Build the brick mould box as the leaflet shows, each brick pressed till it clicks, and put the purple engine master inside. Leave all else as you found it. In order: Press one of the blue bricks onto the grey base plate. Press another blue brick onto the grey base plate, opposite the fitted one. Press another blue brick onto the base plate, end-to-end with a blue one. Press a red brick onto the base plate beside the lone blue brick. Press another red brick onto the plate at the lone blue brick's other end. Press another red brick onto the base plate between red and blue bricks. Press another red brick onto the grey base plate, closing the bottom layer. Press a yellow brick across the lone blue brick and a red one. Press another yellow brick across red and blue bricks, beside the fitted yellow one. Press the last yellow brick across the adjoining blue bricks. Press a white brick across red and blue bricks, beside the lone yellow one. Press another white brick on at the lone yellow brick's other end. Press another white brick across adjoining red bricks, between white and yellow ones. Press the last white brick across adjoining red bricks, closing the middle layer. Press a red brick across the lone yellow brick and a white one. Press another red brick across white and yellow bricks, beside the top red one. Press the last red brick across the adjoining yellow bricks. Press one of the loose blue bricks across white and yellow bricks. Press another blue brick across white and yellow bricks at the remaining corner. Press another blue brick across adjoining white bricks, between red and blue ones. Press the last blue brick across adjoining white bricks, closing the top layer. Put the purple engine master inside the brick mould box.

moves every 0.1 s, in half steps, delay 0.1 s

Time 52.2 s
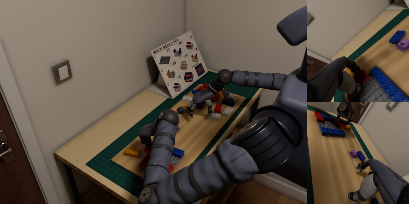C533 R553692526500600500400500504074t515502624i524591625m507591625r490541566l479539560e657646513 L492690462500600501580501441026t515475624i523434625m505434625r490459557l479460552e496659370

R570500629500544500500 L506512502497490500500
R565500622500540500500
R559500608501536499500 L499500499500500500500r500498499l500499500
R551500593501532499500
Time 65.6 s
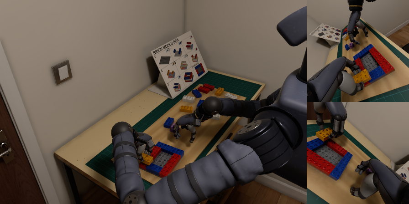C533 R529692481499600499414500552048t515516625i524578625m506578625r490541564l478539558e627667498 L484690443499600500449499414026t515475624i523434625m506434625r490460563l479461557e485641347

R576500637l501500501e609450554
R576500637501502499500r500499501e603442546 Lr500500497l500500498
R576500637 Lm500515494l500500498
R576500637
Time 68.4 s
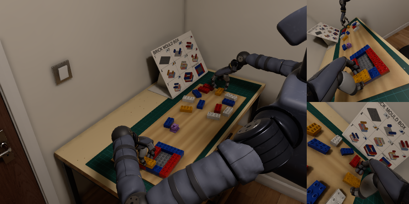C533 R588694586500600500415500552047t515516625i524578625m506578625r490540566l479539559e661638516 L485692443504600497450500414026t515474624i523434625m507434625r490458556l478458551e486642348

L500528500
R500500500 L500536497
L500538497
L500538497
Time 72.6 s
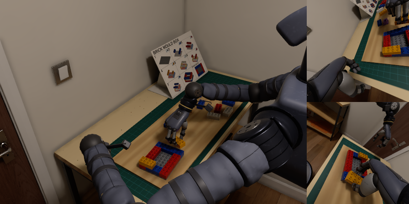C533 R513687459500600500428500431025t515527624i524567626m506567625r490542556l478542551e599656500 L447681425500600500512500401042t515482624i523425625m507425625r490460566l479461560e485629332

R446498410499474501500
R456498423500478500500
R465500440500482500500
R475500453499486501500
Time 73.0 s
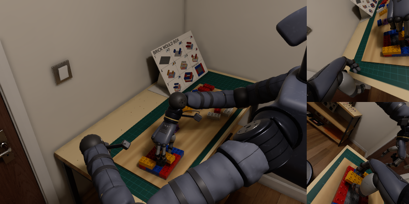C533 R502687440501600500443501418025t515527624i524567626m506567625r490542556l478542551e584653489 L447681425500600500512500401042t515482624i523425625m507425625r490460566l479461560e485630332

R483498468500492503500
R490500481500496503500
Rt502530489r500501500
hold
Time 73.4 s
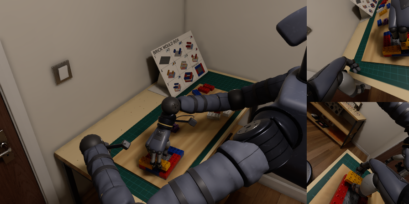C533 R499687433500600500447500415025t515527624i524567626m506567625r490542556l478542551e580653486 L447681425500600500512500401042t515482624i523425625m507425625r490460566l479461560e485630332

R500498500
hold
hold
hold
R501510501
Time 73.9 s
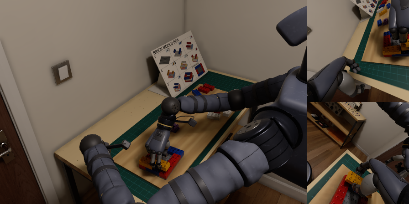C533 R499687433500600500447500415025t514527624i524567626m506567625r490543556l478542551e580653486 L447681425500600500512500401042t515482624i523425625m507425625r490460566l479461560e485630332

R503522503499502499500
R500524503
R497520503
R499516501
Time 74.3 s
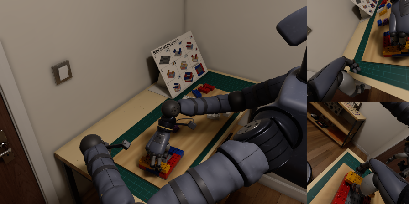C533 R499691434500600499446500416025t514527624i524567626m506567625r490543556l478542551e581654485 L447681425500600500512500401042t515482624i523425625m507425625r490460566l479461560e485630332

R500514500
hold
hold
R500506500
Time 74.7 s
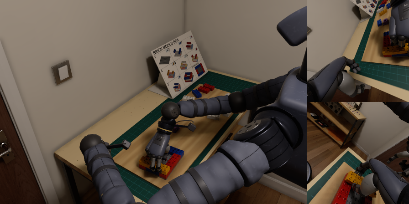C533 R498693434500600499447499415025t514527624i524567626m506567625r490543556l478542551e581655485 L448681425500600500512500401042t515482624i523425625m507425625r490460566l479461560e485630332

hold
R500508500
R500520500
R500532500501500499500e504504498
R501538501
R501540501t504532488
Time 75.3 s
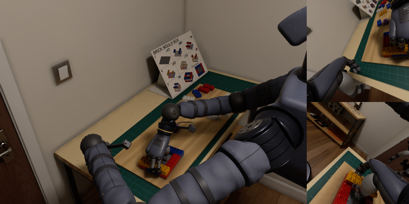C533 R498694434499600499447499416025t514526624i523566625m505566624r490543556l478542551e581655485 L448680425499600500512500401042t515482624i523425625m507425625r490460566l479461560e485629332

R501540501
R501536501
hold
hold
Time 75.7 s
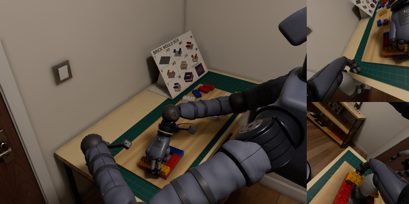C533 R498695434499600500446500416025t513525624i523565625m505566624r490543556l478542551e581655484 L448680425499600500512500401042t515482624i523425625m507425625r490460566l479461560e485629332

hold
R502518504t502517496i499493498m500493498
R502504504t500501500i500500501m500500501
R500500503t500498500i500501500m500501500
R501496501t500497500i500502500m500502500
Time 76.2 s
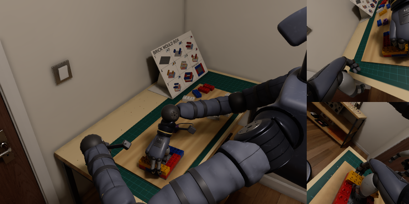C533 R498695434500600500447500415028t513524624i524567626m506567625r490543556l478542551e581655485 L447681425500600500512500401042t515482624i523425625m507425625r490460566l479461560e485630332

R503484503t500497499i500503499m500503499
R503470503t500493500i500509500m500508500r500499502l500499501
R503462511500504500500t501486500i500517499m500518500r500497503l501498504
R507464522500508500500t501480501i500522500m500523501r500499505l500499503
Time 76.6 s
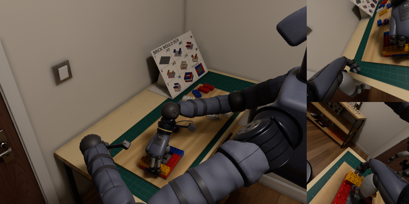C533 R499691434500600500446500416040t513518624i524573625m506573624r490542557l478542552e581653487 L447681425500600500512500401042t515482624i523425625m507425625r490460566l479461560e485629332

R514476545500514500500t501483501i500518500r500499503l501498505
R522490568500520500500t501490500m501509500r500500502l500500503
R532498593500530500500i500503500r500500502l500500503
R538500614500536500500r500500502l500500502
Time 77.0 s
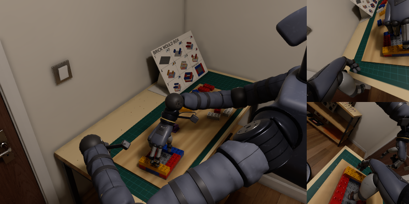C533 R503686449500600500433500426079t515500625i524594625m506594625r490541561l478540557e590654495 L447681425500600500512500401042t515482624i523425625m507425625r490460566l479461560e485629332

R543502629500540500500r500500502
R545502639500544500500r500500502
R547500643500546500500r500500502l500500501
R548500644499546499500r500500502
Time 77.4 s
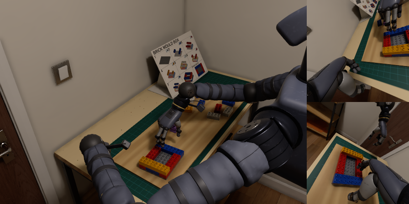C533 R512687475500600500415500448080t515500624i524594625m507594625r490541564l478540558e609654507 L447681425500600500512500401042t515482624i523425625m507425625r490460566l479461560e485629332

R548500644501546499500
R547500643501546499500r500499501l501499501
R547500643501546499500r500499501
R545502642500546500500e555478522
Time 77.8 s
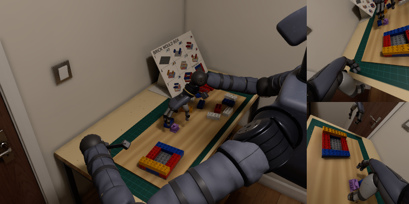C533 R522686506500600500402500480080t515500624i524594625m507594625r490540565l479539560e625652513 L447681425500600500512500401042t515482624i523425625m507425625r490460566l479461560e485629332

R543500635501544501500
R540500621503540500500
R533504599501532499500
R526512576500524500500
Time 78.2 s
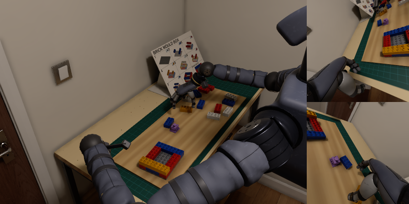C533 R532687537500600500401500514080t515500624i524594625m507594625r490540566l479539560e633648516 L448681426500600500512500401042t515482624i523425625m507425625r490460566l479461560e485629332

R516532551500516500500
R510548531501510499500
R505536512
R502512504501502501500
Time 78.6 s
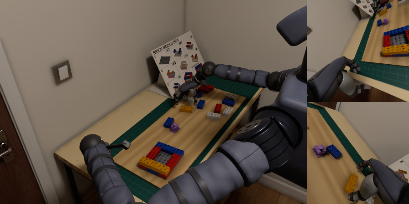C533 R535694545501600499403501523080t515500624i524594625m507594625r490540566l479539560e633649515 L447681425500600500512500401042t515482624i523425625m507425625r490460566l479461560e485629332

R500500500
hold
R501502499t500504500i500496500m500496500
R500516500t500505500m500495500
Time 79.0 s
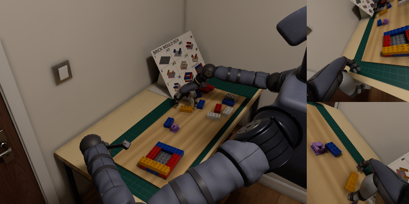C533 R535695545500600500403500523078t515500624i524593625m507594625r490540566l479539560e634650515 L447681425500600500512500401042t515482624i523425625m507425625r490460566l479461560e485629332

R500530500t500505500i500495500m500495500
R501528499t500505500i500495500m500495500
R501516499t500505500i500495500m500495500
R500506500t500505500i500495500m500495500
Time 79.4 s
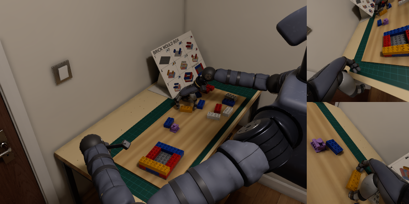C533 R535700545500600500403500523065t515507624i524587625m506587625r490540566l479539560e634651514 L447681426500600500512500401042t515482624i523425625m507425625r490460566l479461560e485629332

Rt500504500i500495500m500495500
Rt500499500i500495500m500495500
R500494497t500506500i500498500m500498500
R495464485500502500500t501519499i499493500m500493499r500501498l500500498
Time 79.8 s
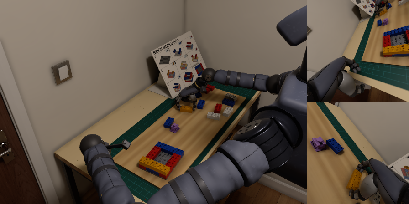C533 R535700544500600500403500523061t515507624i524583625m506583625r490540566l479539560e633651514 L447681425500600500512500401042t515482624i523425625m507425625r490460566l479461560e485629332

R488436468500504500500t502532495i499488499m499489498r500500497
R478442435500508500500t502533494i499485498m499486497l501500497
R467466404500510500500t502533493i499483498m499483496r500500497
R457486376499514499500m500483496r500500497l501501497
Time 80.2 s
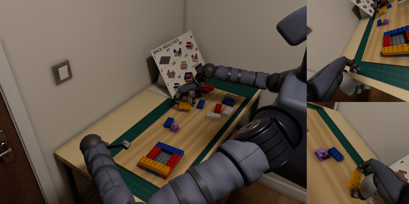C533 R531689534500600500404500527058t515511624i524584625m506584625r490540563l479539557e632651514 L448681426500600500512500401042t515482624i523425625m507425625r490460566l479461560e485629332

R452498361500516497500r500500497
R450500354500516500500r500500497l500500498
R452500353500516500500r500500497l500500498
R452500353500516500500e419536444
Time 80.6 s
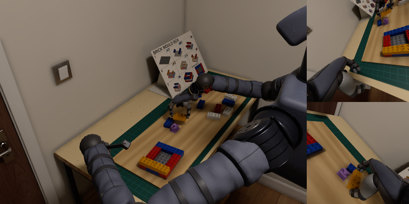C533 R521688504500600500408500538057t515511624i524583625m506583625r491540560l479539554e619660505 L447681425500600500512500401042t515482624i523425625m507425625r490460566l479461560e485629332

R452500356500516500500i499483498r499501498l500501498e414530437
R457500371500516500500e420522434
R462504392500512500500
R474508424500508500500r500501499l500501499
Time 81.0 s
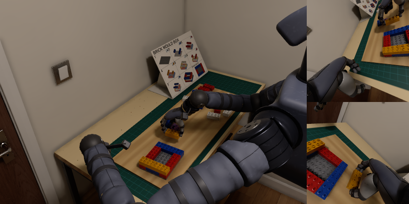C533 R510689472500600500413500550057t515511624i524583625m507583625r490541557l479540552e602666491 L447681425500600500512500401042t515482624i523425625m507425625r490460566l479461560e485629332

R486512455
R495510482500502500500
R498504496r500502499l500501499
hold
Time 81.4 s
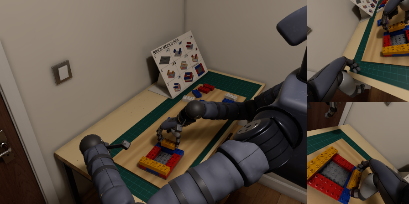C533 R508690466500600500415500552057t515511624i524583625m507583625r490541557l478541551e599667486 L447681425500600500512500401042t515482624i523425625m507425625r490460566l479461560e485629332

hold
R501506499
R501512499
R503514500
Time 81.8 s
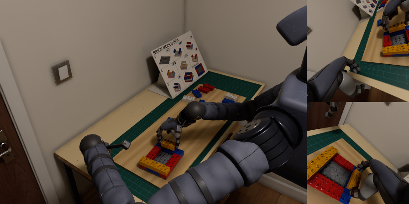C533 R508692466500600500415500552057t515511624i524583625m507583625r490543556l478542551e599667486 L447681425500600500512500401042t515482624i523425625m507425625r490460566l479461560e485629332

R503512500
hold
hold
hold
R500518500
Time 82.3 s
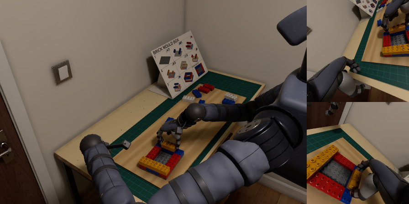C533 R508693466500600500415500552057t515511624i524583625m507583625r490543556l478542551e600668486 L447681425500600500512500401042t515482624i523425625m507425625r490460566l479461560e485629332

R500530500
R503536500499500499500
R503540500
R503538500
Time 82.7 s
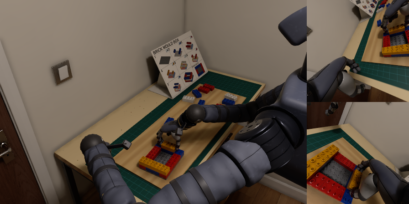C533 R508694466498600500415498552057t514510624i524582625m506583624r490543556l478542551e601668485 L448680425499600500512500401042t515482624i523425625m507425625r490460566l479461560e485629332

R503538500
R503540500
hold
hold
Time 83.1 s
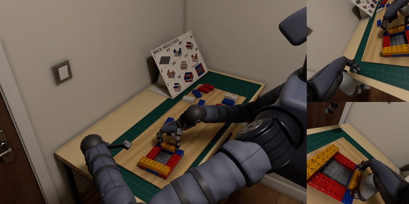C533 R508695465499600500415499552058t514510624i524582625m506582624r490543556l478542551e600668485 L448680425499600500512500401042t515482624i523425625m507425625r490460566l479461560e485629332

R503520500t502518498i499492499m500492499
R503504500t500501500i500500501m500500501
R503498500t500498500i500501500m500501500
R503496500t500497500i500502500m500502500
R503482500t500497500i500503500m500503500
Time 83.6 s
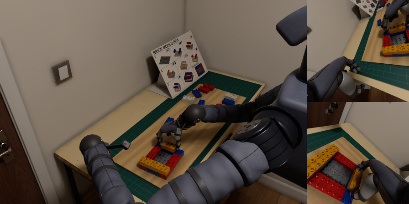C533 R508694466500600500415500552062t514507624i524584625m506584625r490543556l478542551e600668485 L447681425500600500512500401042t515482624i523425625m507425625r490460566l479461560e485629332

R504470501t500492500i500508500m500507500r500499502l500499501e492488512
R509470508500494500500t501491500i500510500m500511500r500497503l501497503
R518480519500488500500t501494500i500507500m500507500r500499505l500498504
R539490535500480500500r500499504l501499506
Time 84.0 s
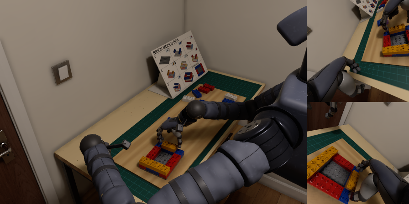C533 R510689467500600500413500549079t514499624i524593625m506593625r490541558l478540553e601666489 L447681425500600500512500401042t515482624i523425625m507425625r490460566l479461560e485629332

R561496552500468500500l501499505
R584500572500456500500t500501501r500501504
R600500589499446499500r500501503l500500502
R611500598499440499500r500500502
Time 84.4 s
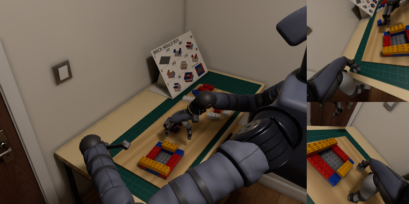C533 R524688479500600500403500524081t515499624i524595625m506594625r490541563l479539558e624662504 L447681425500600500512500401042t515482624i523425625m507425625r490460566l479461560e485629332

R615500599499438499500r500499501l500500501
R615500599497438500500r500499501
R612498600499438501500r500499501
R609498600500440500500r500499501
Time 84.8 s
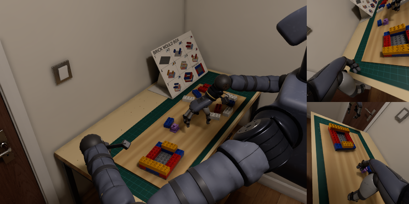C533 R552688503500600500404500472080t515499625i524595626m506594625r490541565l479539559e653644516 L448681425500600500512500401042t515482624i523425625m507425625r490460566l479461560e485629332

R609500600499440499500
R609500597497440500500
R606500594497442500500
R591504581499450499500
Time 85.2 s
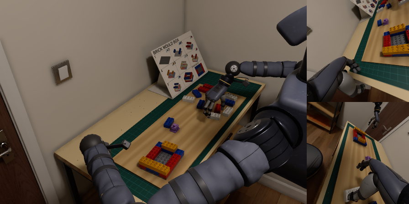C533 R576688524500600500425500434080t515499625i524595626m506594625r490540566l479539559e665633517 L447681425500600500512500401042t515482624i523425625m507425625r490460566l479461560e485629332

R573508565499458499500
R551524545500470497500
R531540528501482499500
R516534515
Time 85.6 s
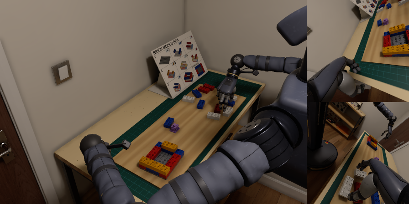C533 R587691534499600500441500419080t515499625i524595626m506594625r490540566l479539559e665633517 L447681425500600500512500401042t515482624i523425625m507425625r490460566l479461560e485629332

R506514505500498497500
hold
hold
R501516499500500500500i500498500m500497501
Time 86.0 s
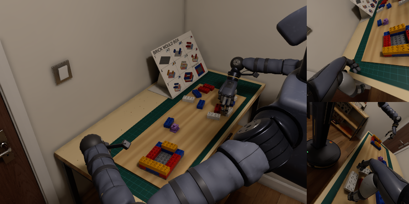C533 R588694536500600500443500418080t515499625i524595626m506594625r490540566l479539559e664634517 L447681425500600500512500401042t515482624i523425625m507425625r490460566l479461560e485629332

R501532499t500502500i500496500m500494501
R500528500i500496500
R500516500t500502500i500495500m500495500
Rt500502500i500495500m500495500
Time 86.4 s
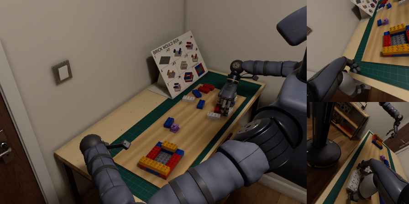C533 R588700535500600500443500418073t515501625i524590625m506588626r490540566l479539559e663636516 L447681426500600500512500401042t515482624i523425625m507425625r490460566l479461560e485629332

R500502500i500495500m500495500
Rt500502500i500495500m500495500
R500494500t500502500i500495500m500495500
R494462492i500495500m500495500
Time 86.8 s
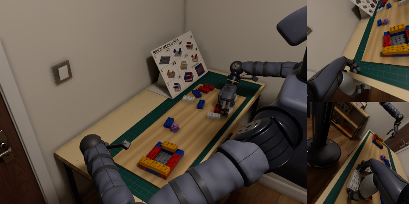C533 R588700535500600500443500418065t515503625i524584625m506583626r490540566l479539559e663636516 L447681425500600500512500401042t515482624i523425625m507425625r490460566l479461560e485629332

R483432480t500502500i500495500m500494500
R465436458500498500500i500495500m500494500
R447458439t500502500i500495500m500494500e485498508
R426480418i500495500m500494500e466514508
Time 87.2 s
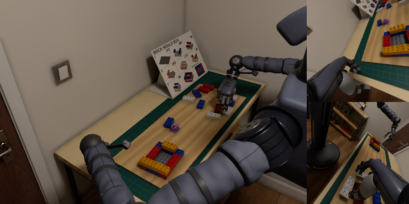C533 R583688529500600500444500417057t515505625i524578625m506576626r490540566l479539559e662634518 L448681425500600500512500401042t515482624i523425625m507425625r490460566l479461560e485630332

R411496402500498500500t500502500i500495500m500494500e451530504
R401502391t500503500i500495500m500494500
R398500386499498501500i500495500m500494500
R397498384499498501500t500503500i500495500m500494500
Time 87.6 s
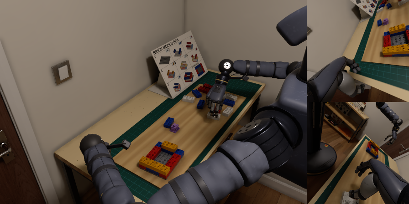C533 R563687507501600500445501417047t515508625i524572626m506568626r490540566l479539559e648642518 L447681426500600500512500401042t515482624i523425625m507425625r490460566l479461560e485629332

R398500383500498500500t500503500i500495500m500494500
R397500384500496500500t500504500i500495500m500494500
R397500384t500505500i500495500m500494500
R401498388500498503500t500506500i500494500m500494500
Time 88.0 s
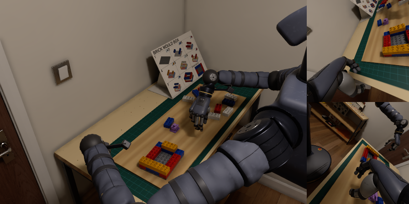C533 R538687479501600500447501415035t515512625i524565626m506560626r490540566l479539559e623650514 L447681426500600500512500401042t515482624i523425625m507425625r490460566l479461560e485629332

R409498395t500507500i500494500m500494500
R424500411t500508500i500494500m500494500e411506464
R439500430499498501500t500508499i500494499m500494499
R459500456t500508499i500494499
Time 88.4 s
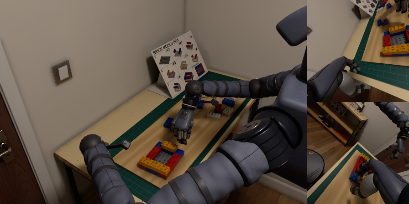C533 R522687460501600500448501415021t515520625i524558626m506554626r490540566l479539559e603652506 L447681425500600500512500401042t515482624i523425625m507425625r490460566l479461560e485629332

R477500474t500508500i500495500
R491500489t500506500i500496500
Rt500506500i500496500
Rt500506500
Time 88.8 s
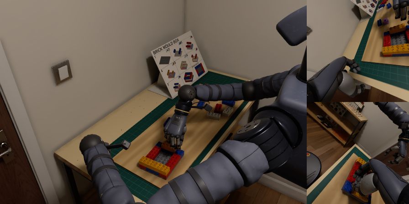C533 R517687455500600500448500415008t515529624i524552625m506551625r490540566l479539559e600652504 L447681425500600500512500401042t515482624i523425625m507425625r490460566l479461560e485629332

Rt500506500
R501496501t500501500i500507500m500510500
R509474514t500491500i500518501m500515500
R519456530t500482500i501526501m500524501
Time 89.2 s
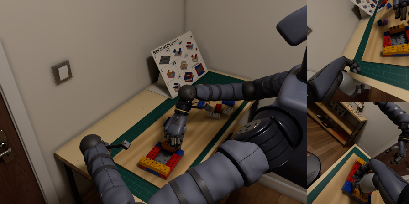C533 R517686456500600500448500415006t515534624i524554625m506555625r490540566l479539559e600652505 L447681425500600500512500401042t515482624i523425625m507425625r490460566l479461560e485629332

R537464557t500481500i500518500m500518500
R556484585i500514499m500515500
R572498609t500494500
R582500624
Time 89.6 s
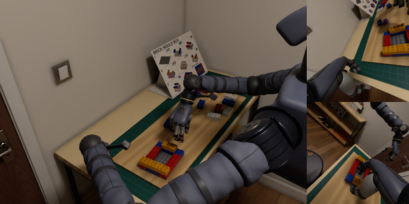C533 R529680474500600500448500415050t515514625i524579625m506579625r490540566l479539559e614648513 L447681425500600500512500401042t515482624i523425625m507425625r490460566l479461560e485629332

R586500630
R586500630
R584500628
R581500626501500499500
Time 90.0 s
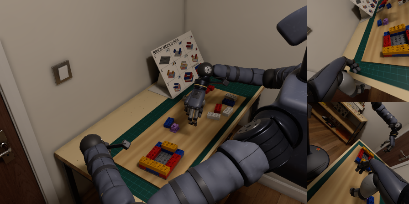C533 R548680502499600500448499415052t515513625i524581625m506580625r490540566l479539559e635643519 L447681425500600500512500401042t515482624i523425625m507425625r490460566l479461560e485629332

R573500613
R562500595
R545502567e526478507
R526500540
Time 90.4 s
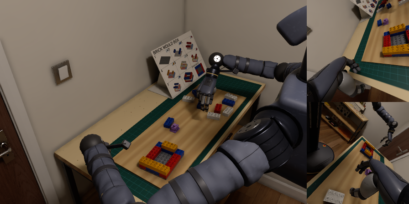C533 R560680522500600500448499415052t515513625i524581625m506580625r490540566l479539559e644638521 L448681426500600500512500401042t515482624i523425625m507425625r490460566l479461560e485629332

R511500518
hold
hold
R526500510500504500500t500497500i500503500m500503500
